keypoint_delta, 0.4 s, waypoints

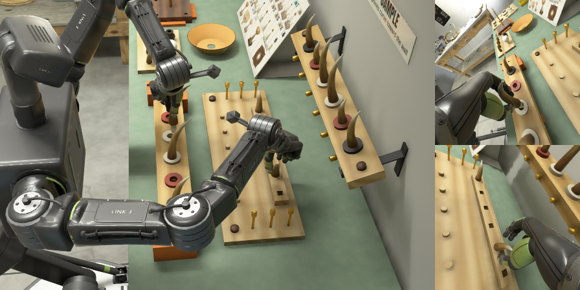R 174 1022 1015, 0 100 0, 61 0 79, 39, tips 15 20 124, 24 74 125, 6 73 125, -10 40 66, -22 39 59. L -97 943 1129, 0 100 -1, 26 -1 -97, 11, tips 14 -34 124, 24 -59 125, 5 -59 125, -10 -43 56, -22 -42 51. Base. Camera 1089, 1 69 73, 100 -2 0

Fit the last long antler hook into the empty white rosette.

R500499501497501497502501504t500500500i500501500m500501500r500500500l500500500 L493510497498501510499501488t504479492i498513495m501511494r499500500l501501500 B500499500
